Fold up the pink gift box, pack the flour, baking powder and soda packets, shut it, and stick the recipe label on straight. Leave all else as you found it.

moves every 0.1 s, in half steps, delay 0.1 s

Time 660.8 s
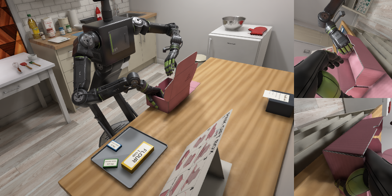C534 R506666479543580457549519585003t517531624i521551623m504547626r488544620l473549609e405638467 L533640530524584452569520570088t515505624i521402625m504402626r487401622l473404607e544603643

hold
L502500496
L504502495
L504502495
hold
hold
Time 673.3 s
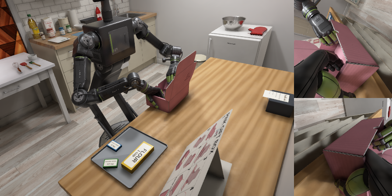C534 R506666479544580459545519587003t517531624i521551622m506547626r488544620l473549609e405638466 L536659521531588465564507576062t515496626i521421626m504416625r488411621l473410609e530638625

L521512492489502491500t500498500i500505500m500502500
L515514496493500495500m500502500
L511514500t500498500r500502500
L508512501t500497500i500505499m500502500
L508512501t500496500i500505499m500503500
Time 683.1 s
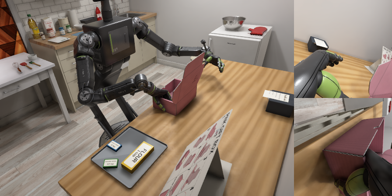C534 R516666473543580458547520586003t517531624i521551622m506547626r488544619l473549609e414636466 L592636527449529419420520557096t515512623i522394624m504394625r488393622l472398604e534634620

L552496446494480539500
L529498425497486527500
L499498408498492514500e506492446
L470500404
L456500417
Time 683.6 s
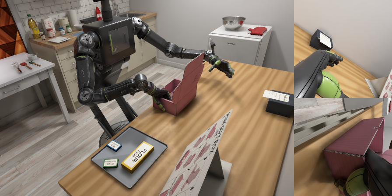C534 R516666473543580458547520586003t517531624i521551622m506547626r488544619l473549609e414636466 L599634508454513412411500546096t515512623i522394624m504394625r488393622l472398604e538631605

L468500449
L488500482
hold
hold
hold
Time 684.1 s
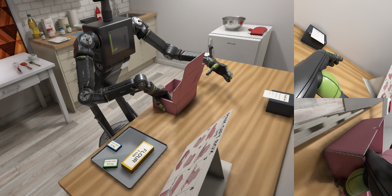C534 R516666473543580458547520586003t517531624i521551622m506547626r488544619l473549609e414636466 L593634499455513412411500546096t515512623i522394624m504394625r488393622l472398604e536632601

hold
L503502499
hold
L503502499
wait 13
L479496517502508501500t500489502i499510501m500511500r500511500l500505503
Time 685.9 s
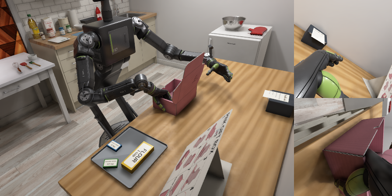C534 R516666473543580458547520586003t517531624i521551622m506547626r488544619l473549609e414636466 L594634499455513412411500546096t515512623i522394624m504394625r488393622l472398604e536632601

L458490536502518501500t500489503i499502501m500502501r500507500l500502501
L449490532500528500500t500478503i499507502m500505501r500506499l500502501
L447490516500538500500t500497500i500503500r500504499l500501501
L444490499500542500500t500489501i500509502m500506500
L444492493500540500500t501481500i500512501m500509500
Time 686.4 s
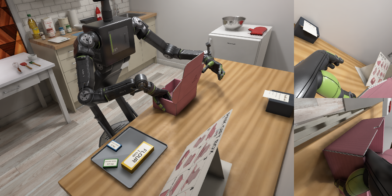C534 R516666473543580458547520586003t517531624i521551622m506547626r488544619l473549609e414636466 L583632506439514422422500562078t515494626i520403627m504400626r488402621l473403606e536633606

L462496492500526500500t501470498i500514500m500511500
Lt501476497i500510499
Lt499519498i501495497m500503499r499506500l500505502
Lt499539498i501484497m500494499r499500500l499500500
Lt499544497
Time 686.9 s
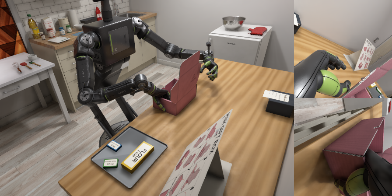C534 R516666473543580458547520586003t517531624i521551622m506547626r488544619l473549609e414636466 L574631506425514436435500576039t516470624i520420628m504412626r488406621l473404607e537631603

Lt500533495
Lt501521495l500499500
Lt501512496
Lt500505498
hold
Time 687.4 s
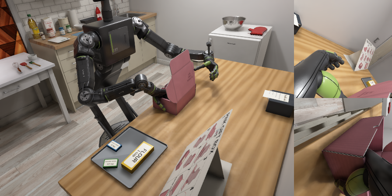C534 R516666473544580459547519586003t517531624i521551622m506547626r488544620l473549609e414636466 L575631506425514435435500576095t515515621i521405625m504405625r487405621l472403606e537631603

L514500502t500482503i500512500m500512500r500513500l500509503
L545498511t500479503l500510503
L560496527t499480502i500511500m500512500r500512500l500509502
L554492546t500486501l500506500
L535488559500496500500t500496501i500503500m500502500
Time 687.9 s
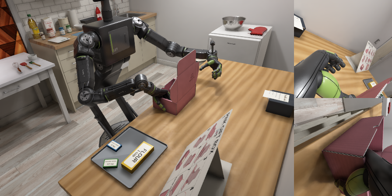C534 R516666473544580459547519586003t517531624i521551622m506547626r488544620l473549609e414636466 L582630509425514436435500576064t515496624i521417625m504417625r487417621l472413609e541626600

L517484566498488499500t501486499i500509499m500505499e495514572
L494486559498480499500t500497500i500501500m500501500
L468486543496474500500t500500499i500499500
L451484531494470499500t499503500
L443484530492466499500
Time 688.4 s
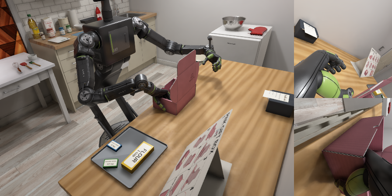C534 R516666473544580459547519586003t517531624i521551622m506547626r488544620l473549609e414636466 L585627524435513425425502566050t515486624i521421625m504421625r487419621l472417609e537631618

L445484526492466499500
L463488514496480500500
hold
hold
hold
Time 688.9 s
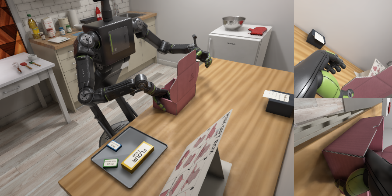C534 R516666473544580459547519586003t517531624i521551622m506547626r488544620l473549609e414636466 L575623530453510412412505548052t515487624i521420625m504420625r487419621l472417609e526636637

hold
hold
L500500496
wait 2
L499500493t500498500i500501500m500501500r500501500l500502500
L493502482500498500500t500494500i500505500m500505500r500505500l500506500
L486504472l500506500
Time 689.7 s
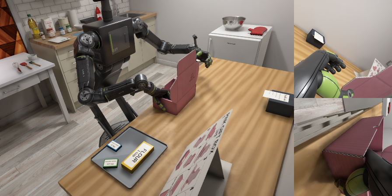C534 R516666473544580459547519586003t517531624i521551622m506547626r488544620l473549609e414636466 L575623529453510413412505548052t515487624i521420625m504420625r487419621l472417609e526636637

L482506466500498500500t500495500i500505500m500505500r500505500l500506500
L483506464502496501500t500496500i500505500m500505500r500505500l500506500
L483506464t500496500i500505500m500505500r500505500l500506500e509496495
L484504467i500505500m500505500r500505500l500506500e510496493
L485506465t500496500i500505500m500505500r500505500l500505500e507498488
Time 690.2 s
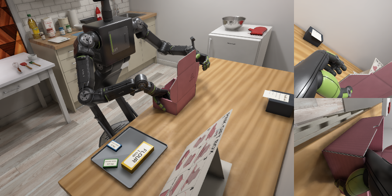C534 R516666473544580459547519586003t517531624i521551622m506547626r488544620l473549609e414636466 L570625521455510411411505546037t515480624i521428625m504428625r487427621l472427609e527636635

L486504468499498502500t500496500i500505500m500505500r500504500l500505500
L492502479t500496500i500505500m500505500r500504500l500505500
L498500490500500500500t500496500i500505500m500505500r500504500l500505500
Lt500496500i500505500m500505500r500504500l500505500
Lt500496500i500505500m500505500r500504500l500505500
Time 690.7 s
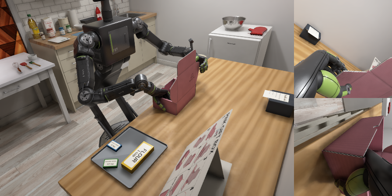C534 R516666473544580459547519586003t517531624i521551622m506547626r488544620l473549609e414636466 L567625515455509411411504545024t515474624i521435625m504436625r487434621l472435609e528636632

Lt500496500i500505500m500505500r500504500l500505500
Lt500495500i500505500m500505500r500504500l500505500
Lt500495500i500506500m500505500r500505500l500505500
L501500498502498501500t500495500i500506500m500505500r500505500l500505500
L499502497502490501500t500495500i500506500m500505500r500505500l500504500
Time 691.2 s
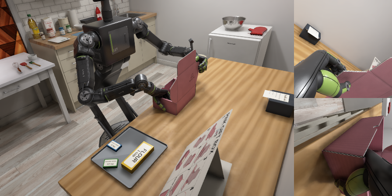C534 R516666473544580459547519586003t517531624i521551622m506547626r488544620l473549609e414636466 L567626515455509411411504545010t515468624i521443626m504443625r487440621l472443609e528636632

L495502498503484503500t500495500i500505500m500505500r500505500e505484524
L487500499503482503500t500495500r500505500e488506512
L484496497501478503500t500499500m500501500r500507500l501503500e451554483
L485498495502472505500t501487496i499508497m501504498r500507500l501505500e413592449
L487500494504466506500t503475489i498515494m501507496r501504499e396596428
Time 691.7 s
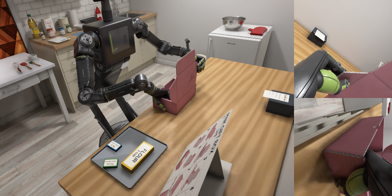C534 R516666473544580459547519586003t517531624i521551622m506547626r488544620l473549609e414636466 L566625516468510406405502532000t515463625i521448626m504448626r487448622l472447609e525639634

L487500494504462506500t504466483i498518491m501509495r502506497l500502499
L485500494505462509500r502507497l501502499
L485502494505462509500t504467483i499519491m500509495r501506497e407546413
L486500492506460507500e426528426
L485500489508462508500e440516432
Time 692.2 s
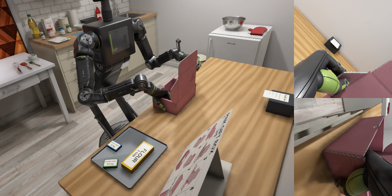C534 R516666473544580459547519586003t517531624i521551622m506547626r488544620l473549609e414636466 L564625515500513401400497499000t515462624i521450625m504449625r487449622l472449609e498658614

L484498486508462508500e449508436
L485498485506462507500e459504438
L485498485507462505500e468500444
L483500484505462502500e476498450
L483502484504464502500e484496456
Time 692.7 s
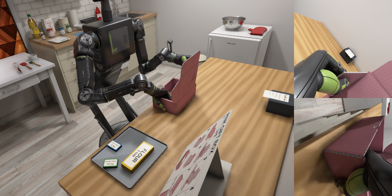C534 R516666473544580459547519586003t517531624i521551622m506548626r488544620l473549609e414636466 L561624514534520408407495464000t515462624i521450625m503449625r487449622l472449609e486660598

L483502484504464502500e496494459
L484502482504462500500e508490458
L485502480503462499500e517486457
L488502482502470501500e520486461
L494502489502484501500e513490475
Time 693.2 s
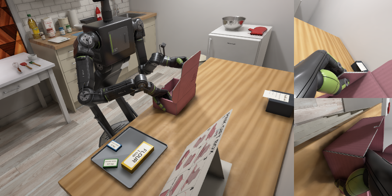C534 R516666473544580459547519586003t517531623i521551623m506548626r488544620l473549609e414636466 L557624512564521426425498434000t515462624i521450626m503449625r487449622l472450609e486658588

Le504496491
hold
Lm502509496l500501500
L503504499497506501500t502479492i498511496m501505498r501504498e512502516
L505506509493524497500t500496499i500502499m500501499r500501500l500501500e530510561
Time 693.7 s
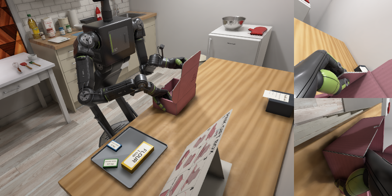C534 R516666473544580459547519586003t517531623i521551623m506548626r488544620l473549609e414636466 L556624511569522431429499429000t515462624i521450626m503449625r487449622l472450609e488657585

L509508519490540493500t500502500i500499500m499498500r500498500l500498500e539512600
L512504527493546497500t500503500i501494501m499496500r500496500l501497500e546504614
L514498537499548502500t500507500i500490500m499491500r500490500l500488500e558490617
L515492550508546506500t500520499i500477498m500478500r500481500l500477500e572472624
L515490561518542508500t500528500i500470499m500475500r500474500l502467499e583450628
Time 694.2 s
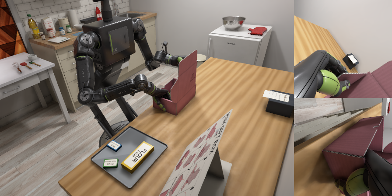C534 R516666473544580459547519586003t517531623i521551622m506548626r488544620l473549609e414636466 L558624517539517409408498461010t515468625i521442626m502443625r487442622l472443610e500658610

L517488566526538509500t500534500i500470501m501467500r501470500l500468498e590424629
L527492553528540506500t500532499i500469500m502466500r501463499l500470492e587406619
L550502520522544501500t500521498r501476500l500483494e583398595
L569510493513546499500m501486499r500484499l500491496
L576512481510548498500i500495498r500495499l499494497
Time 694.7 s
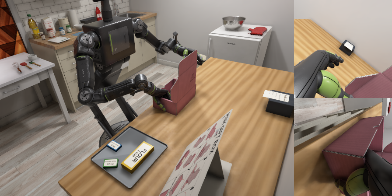C534 R516666473544580458547519586003t517531624i521551622m506548626r488544620l473549609e414636466 L565624529501537407400499498096t515511623i521397625m504396626r488397622l473400605e522637641

L574510480507544499500
L565508487505534498500
L552506490505526498500i500497499
L546508490505522498500
L549508487505522498500
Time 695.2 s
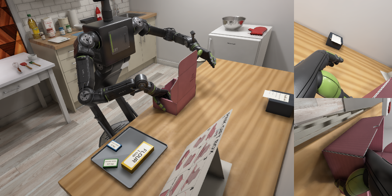C534 R516666473544580458547519586003t517531624i521551622m506548626r488544620l473549609e414636466 L580626526471542414405500532096t515512623i521397625m504394625r487393621l472395602e539613645

L551508483505526498500e519516447
L550508480505530498500e515536426
L539512471499530502500e513538416
L514516449483524510500e505542415
L489524432470516518500
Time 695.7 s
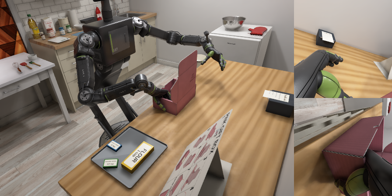C534 R516666473544580458547519586003t517531624i521551622m506547626r488544620l473549609e414636466 L591628521450542424416499555096t515512623i521396625m504394625r487393621l472395602e544616629

L473528423464506523500
L470524434468500523500
L481514463483498514500
hold
hold
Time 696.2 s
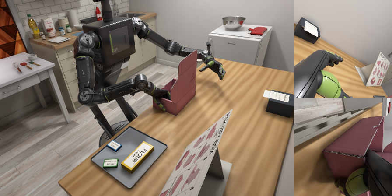C534 R516666473544580458547519586003t517531623i521551622m506548626r488544620l473549609e414636466 L585632507442513420419500559096t515512623i521396625m504394625r487393621l472395602e539629612

hold
L477500498501510498500
L452500499500522500500
L443500497500526500500
L443500490500528500500
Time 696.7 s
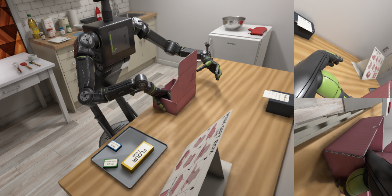C534 R516666473544580458547519586003t517531624i521551622m506548626r488544620l473549609e414636466 L578632508434513426425500567096t515512623i521396625m504394625r487393621l472395602e539630612

L445500480500530500500
L447498470500528500500
L453498464
L459496460500500500500
L475496474t501500500
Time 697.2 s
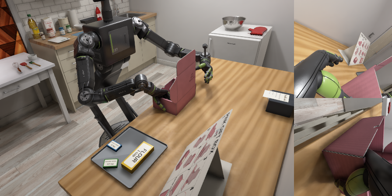C534 R516666473544580458547519586003t517531623i521551622m506548626r488544620l473549609e414636466 L564632502421513441440500580096t514513623i521396625m504394625r487393621l472395602e539630607

L490498489
hold
Lt502499500
hold
hold
Lt502499501
